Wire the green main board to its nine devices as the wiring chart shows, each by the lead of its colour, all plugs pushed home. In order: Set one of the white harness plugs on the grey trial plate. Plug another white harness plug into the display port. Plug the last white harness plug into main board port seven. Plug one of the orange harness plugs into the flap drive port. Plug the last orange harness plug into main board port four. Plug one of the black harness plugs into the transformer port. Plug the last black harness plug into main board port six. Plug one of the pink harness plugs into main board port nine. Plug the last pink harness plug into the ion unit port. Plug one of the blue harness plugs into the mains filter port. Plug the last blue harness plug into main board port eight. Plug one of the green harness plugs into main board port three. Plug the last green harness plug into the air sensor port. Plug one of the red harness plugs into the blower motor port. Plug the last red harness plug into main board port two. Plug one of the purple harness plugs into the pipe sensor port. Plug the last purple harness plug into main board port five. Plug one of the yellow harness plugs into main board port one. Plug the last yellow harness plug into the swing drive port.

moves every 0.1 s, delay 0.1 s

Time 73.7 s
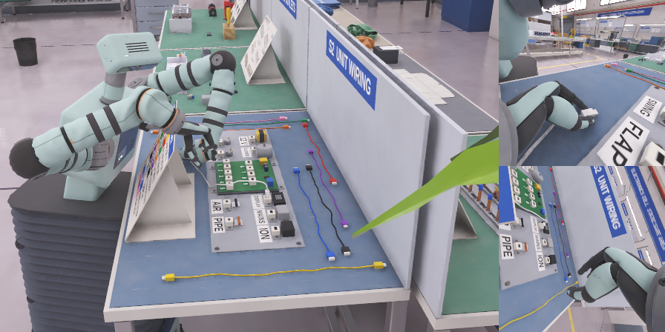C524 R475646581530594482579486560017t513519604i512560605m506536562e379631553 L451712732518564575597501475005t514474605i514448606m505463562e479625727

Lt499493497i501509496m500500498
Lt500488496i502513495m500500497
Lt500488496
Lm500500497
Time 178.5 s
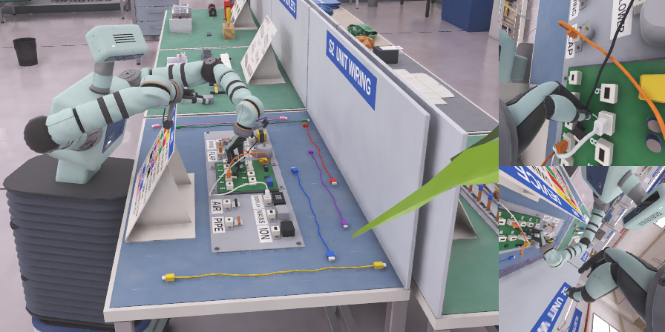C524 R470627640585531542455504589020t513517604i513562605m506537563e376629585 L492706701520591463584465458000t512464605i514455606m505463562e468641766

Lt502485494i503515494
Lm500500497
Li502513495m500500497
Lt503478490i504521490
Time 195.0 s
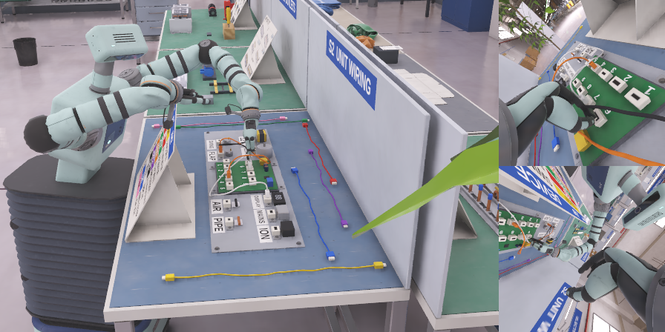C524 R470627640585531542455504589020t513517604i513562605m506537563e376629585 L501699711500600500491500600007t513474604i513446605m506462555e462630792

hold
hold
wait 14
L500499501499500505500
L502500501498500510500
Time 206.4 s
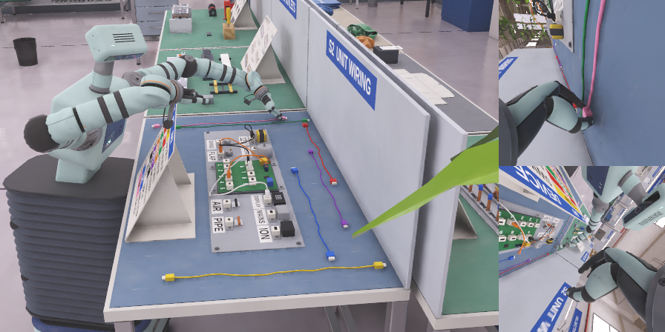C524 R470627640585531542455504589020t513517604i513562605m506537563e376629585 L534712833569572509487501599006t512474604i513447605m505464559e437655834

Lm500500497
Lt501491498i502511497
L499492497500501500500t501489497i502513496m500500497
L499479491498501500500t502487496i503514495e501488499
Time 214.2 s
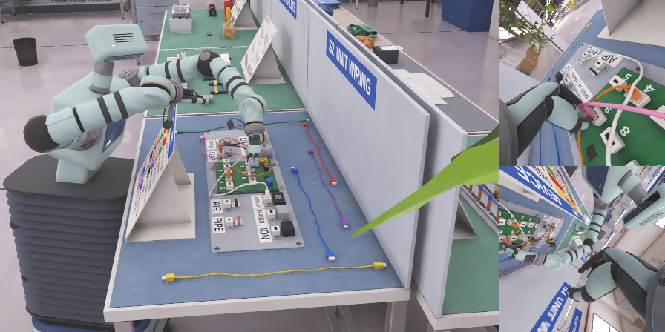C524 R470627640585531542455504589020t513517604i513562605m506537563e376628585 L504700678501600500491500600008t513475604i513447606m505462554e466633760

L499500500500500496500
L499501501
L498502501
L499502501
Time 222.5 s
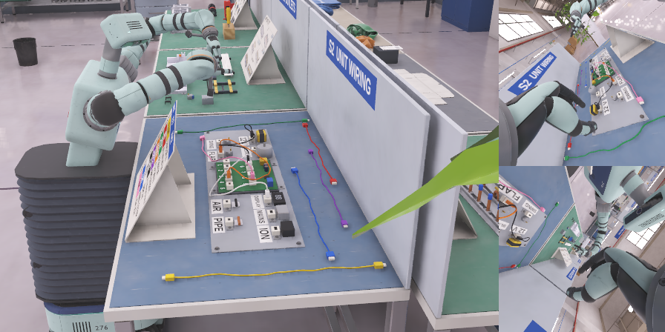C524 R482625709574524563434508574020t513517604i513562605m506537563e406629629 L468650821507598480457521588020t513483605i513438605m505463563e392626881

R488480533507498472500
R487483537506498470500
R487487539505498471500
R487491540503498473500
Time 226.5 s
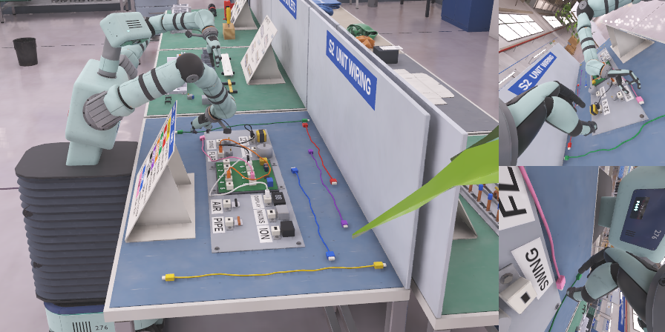C524 R455702774499569572401507492020t513517604i513562605m506537563e454620698 L468650821507598479457522588020t513483605i513438605m505463563e391625881

R497513509498499497500
R497516511
R498516510
R499512508500500499500
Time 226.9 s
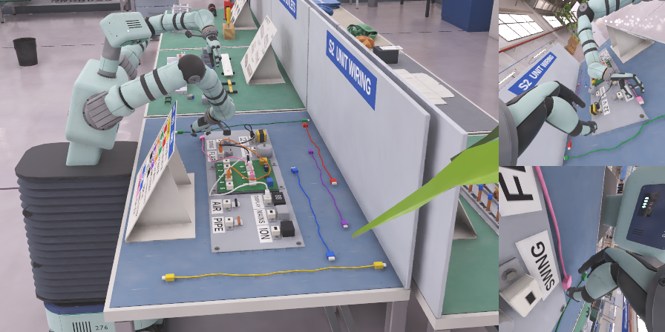C524 R455706777499570571401509490020t513517604i513562605m506537563e455622702 L468650821507598480457522588020t513483605i513438605m505463563e391625881

R499508505
R499503502
hold
hold
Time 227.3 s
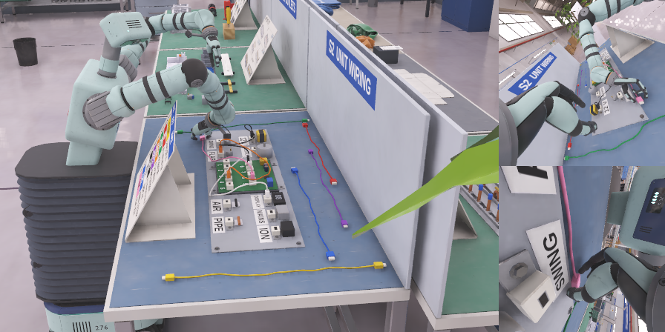C524 R455711780500570571401509490020t512517604i512562605m506537563e456626705 L468650821507598480457522588020t513483605i513438605m505463563e391625881

hold
Rt500505500i500496500
hold
hold
Rt501505500i501495500
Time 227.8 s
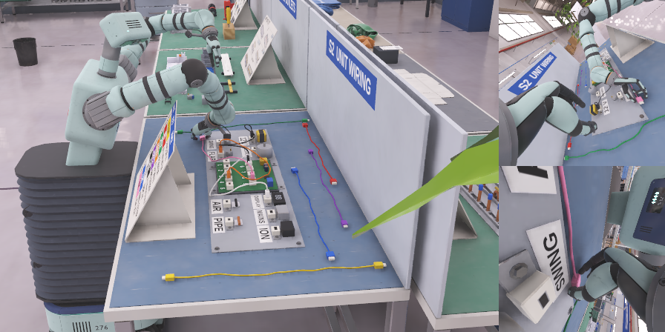C524 R455711780500570571401509490016t511520604i512560605m506537563e456626705 L468650821507598480457522588020t513483605i513438605m505463563e391625881

Rt501505500
Ri501495500
Rt502505500i501494500
Rt502505500i501494500
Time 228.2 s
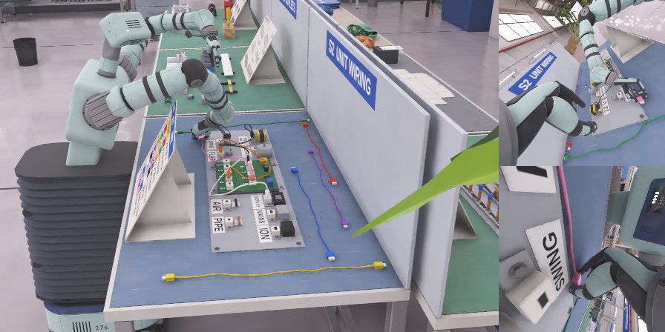C524 R454711780500570571401509490012t511523605i512559606m506537563e456626705 L468650821507598480457522588020t513483605i513438605m505463563e391625881

Rt502505500i501493500
Rt501506500i501492500
Rt501506499i501491499
Rt501502499i501493499
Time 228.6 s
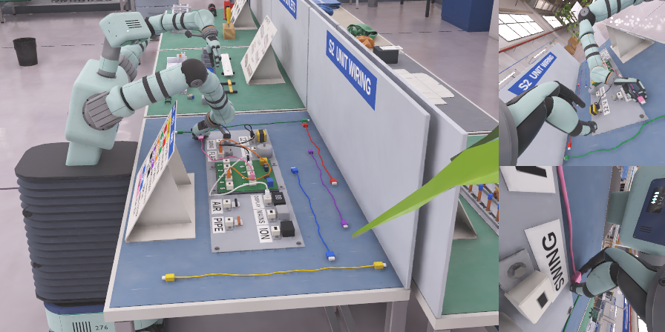C524 R454711780500570571401509490008t511526605i512557607m506537563e456626705 L468650821507598480457522588020t513483605i513438605m505463563e391625881

Rt502507498i502489497m500500499
Rt503511496i503484495m500500497
Rt503515495i503481494
Rm500500497
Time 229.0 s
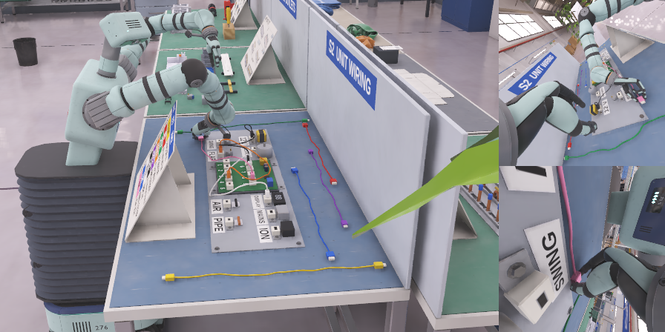C524 R454711780500570571401509490006t511527605i512556606m506537562e457626705 L468650821507598479457522588020t513483605i513438605m505463563e392625881

Rm500500497
hold
Rm500500497
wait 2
R500488499m500500498
R501473498500498499500
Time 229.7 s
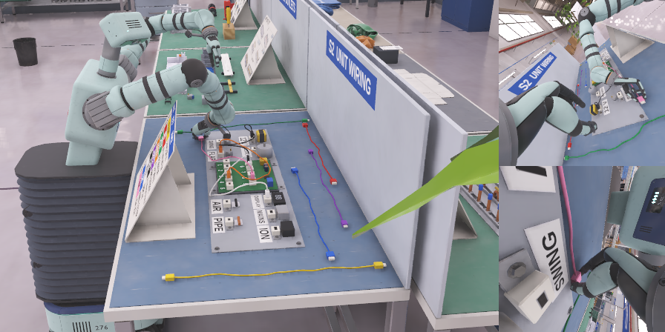C524 R454711780500570571401509490006t511528604i512555606m506537556e457626705 L468650821507598480457522588020t513483605i513438605m505463563e392625881

R502458494500495499500t501512496i502486495m500500498e488474496
R503450490501492499500t501511497i502487496m500501498e487474493
R505447487504489501500t501513496i502486495e489480488
R508447485506488504500t502515495i503485495
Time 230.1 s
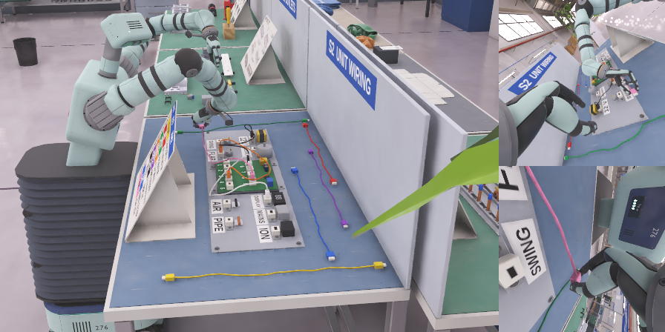C524 R456698779497570571402511486006t512527604i512554606m506537554e452616702 L468650822507598479457522588020t513483605i513438605m505463563e392626881

R509448484508490508500t502516495
R508450483510493511500t502515495
R506460485507496510500i502485495
R504471489503498507500
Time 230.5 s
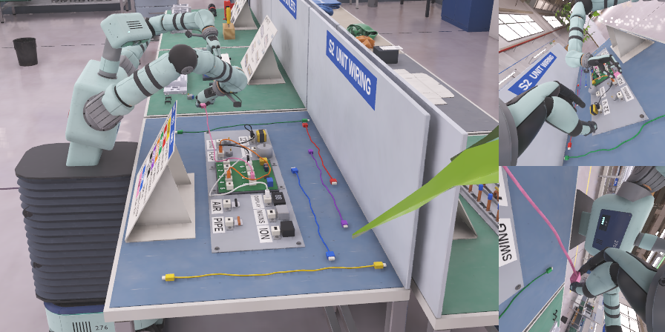C524 R459673772479560577404504471007t512527605i514554606m506538553e450612694 L468650821507598479457522588020t513483605i513438605m505463563e392626881

R501484494
R499494498501499501500t501513496i501487496
R499498499t501509498i500491498e501501504
Rt501507498i500492498
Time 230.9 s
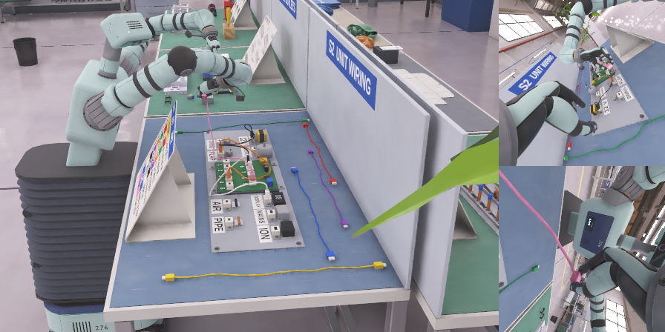C524 R460665769474557578405499469007t512527604i513554606m506538553e450613691 L468650822507598479457522588020t513483605i513438605m505463563e391626881

Rt501508498m500500501
hold
B500499500
B500493500
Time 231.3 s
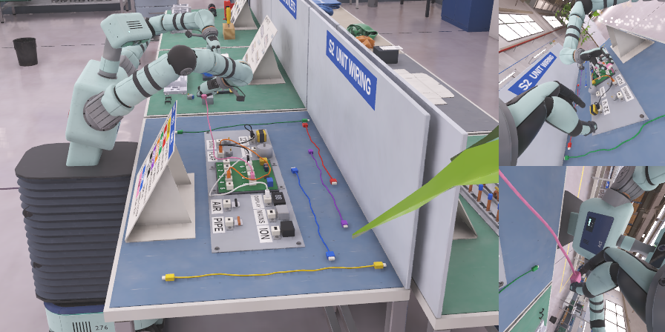C524 R460665769474557578405499469007t512527605i512555606m506538553e449612692 L468650821507598479457522588020t513483605i513438605m505463563e392626881

B500484500
B500474500
B500464500
B500456500
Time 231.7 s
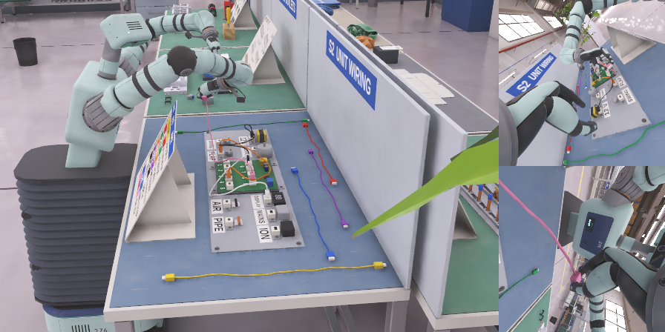C524 R461665763474557578405499469007t512527605i512555606m506538554e450612685 L468650816507598479457522587020t513483605i513438605m505463563e392625875

B500449499
B500443499
B500438499
B500435499
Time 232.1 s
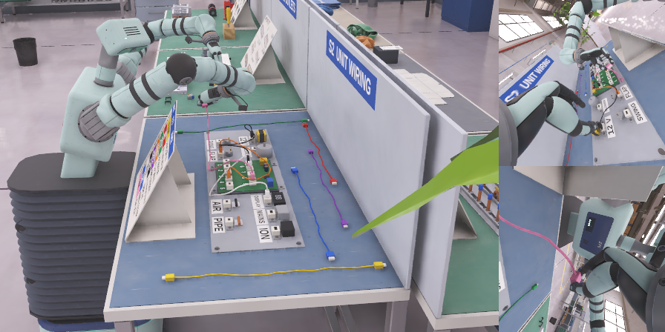C524 R463665740474557578405499469007t512527605i512555606m506538554e452612663 L471650793507598479457522588020t513483605i513438605m505463563e395626853

B500433500
B500432500
B500433499
B500435499
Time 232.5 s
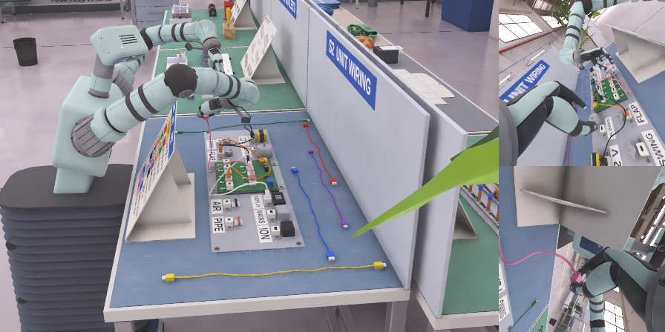C524 R465665711474556578405499469007t512527605i512555606m506538554e455612634 L473650763507598480457522588020t513483605i513438605m505463563e397626824

B500439499
B500445499
B500451500
B500459500
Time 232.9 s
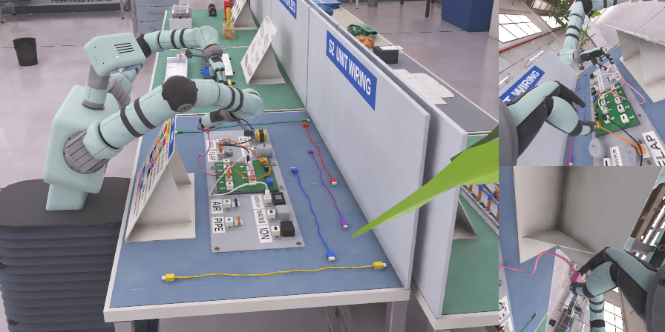C524 R468665683474556579405499469007t512527605i512555606m506538554e457612607 L476650736507598480457521588020t513483605i513438605m505463563e400626797

B500467499
B500476499
B500486500
hold
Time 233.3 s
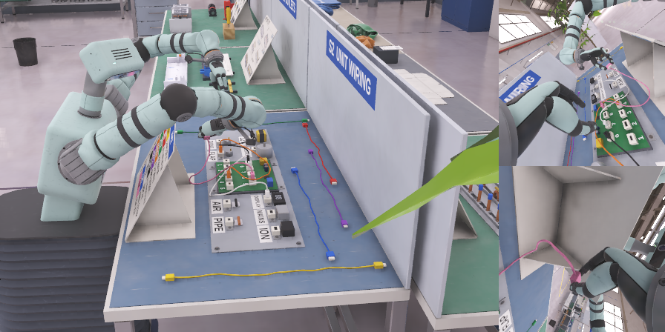C524 R469665668474556579405499470007t512527605i512555606m506538554e458612592 L477650720507598480457521588020t513483605i513438605m505463563e401626782

hold
hold
hold
hold
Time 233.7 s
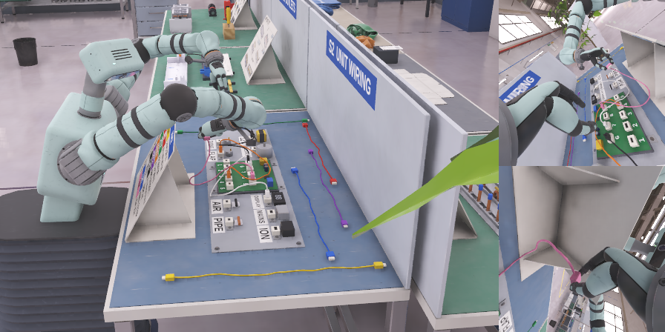C524 R469665668474557578405499470007t512527605i512555606m506538554e458612591 L477650721507598479457522588020t513483605i513438605m505463563e401626780

hold
hold
hold
hold
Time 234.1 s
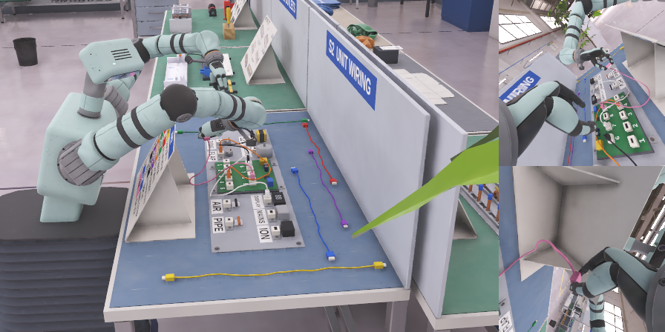C524 R469665667474556578405499470007t512527605i512555606m506538554e458612591 L477650720507598480457521588020t513483605i513438605m505463563e401626781

hold
hold
hold
R500498491494500503500
R503497482487500507500
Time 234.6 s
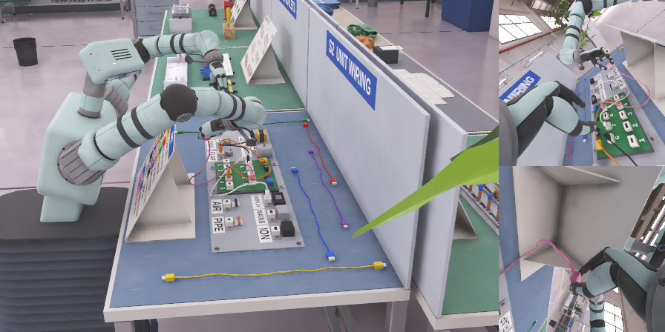C524 R469665668474557578405499470007t512527605i512555606m506538554e458612591 L477650720507598479457522588020t513483605i513438605m505463563e401626781

R508496476481498507500t500509498i501490498m500500501
R512496472477495505500t501510497i502489497
R515497471476493502500t501512497i502488497m500500499
R517499472476493498500t501513496i502486496e508512514
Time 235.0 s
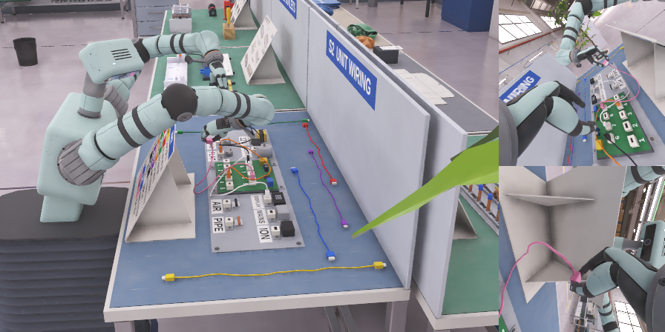C524 R473664657466572560407482469007t512527605i512555606m506538554e459613593 L477650720507598479457522588020t513483605i513438605m505463563e401626781

R518500472477494494500t501514495i502485495e506509514
R518501471477495491500t502516495i503484495e502503516
R520504468476498488500e499499514
R523506465476501484500t502515495
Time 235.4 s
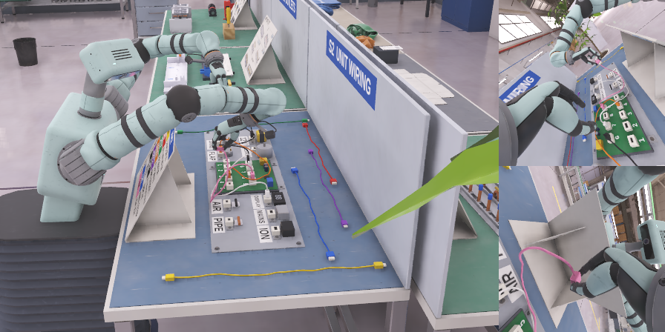C524 R482665644468590529408478468007t511527605i513554606m506538553e460615598 L477650720507598479457521588020t513483605i513438605m505463563e401626781

R523509464479507483500
R521512465482512483500e503505483
R518515469487517484500
R516515473491521486500t503513496i501486495
